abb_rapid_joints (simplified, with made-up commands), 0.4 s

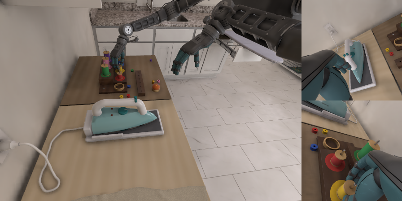R joints 24 50 -35 79 74 -46 -32, 574 -364 60, 1 1 -100, 82 57 1, 25, tips 15 26 124, 24 66 125, 7 65 125, -10 44 56. L joints 78 39 -94 136 38 -93 97, 395 60 255, 0 0 -100, -100 0 0, 96, tips 15 12 123, 21 -106 124, 4 -106 125, -13 -107 122. Torso joints 550. Base. Camera 778 494 567, -34 -65 -68, -91 42 6
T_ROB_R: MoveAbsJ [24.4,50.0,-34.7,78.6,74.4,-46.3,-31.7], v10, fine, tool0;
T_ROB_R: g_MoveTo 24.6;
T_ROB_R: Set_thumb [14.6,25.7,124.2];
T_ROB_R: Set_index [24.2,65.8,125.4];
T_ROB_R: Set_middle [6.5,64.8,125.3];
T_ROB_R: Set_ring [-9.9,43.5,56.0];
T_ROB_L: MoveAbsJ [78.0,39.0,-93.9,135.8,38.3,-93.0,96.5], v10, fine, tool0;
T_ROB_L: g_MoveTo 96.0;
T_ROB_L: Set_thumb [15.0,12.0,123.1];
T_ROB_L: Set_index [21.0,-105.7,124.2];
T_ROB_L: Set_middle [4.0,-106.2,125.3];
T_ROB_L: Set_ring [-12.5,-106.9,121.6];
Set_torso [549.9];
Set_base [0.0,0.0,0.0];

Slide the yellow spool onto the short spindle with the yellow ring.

T_ROB_R: MoveAbsJ [24.5,50.0,-34.8,78.5,74.4,-46.4,-31.7], v10, fine, tool0;
T_ROB_R: g_MoveTo 43.4;
T_ROB_R: Set_thumb [14.4,14.8,124.3];
T_ROB_R: Set_index [24.2,77.4,125.5];
T_ROB_R: Set_middle [6.6,77.3,125.2];
T_ROB_R: Set_ring [-9.9,41.5,60.0];
Set_base [0.0,-0.1,0.0];
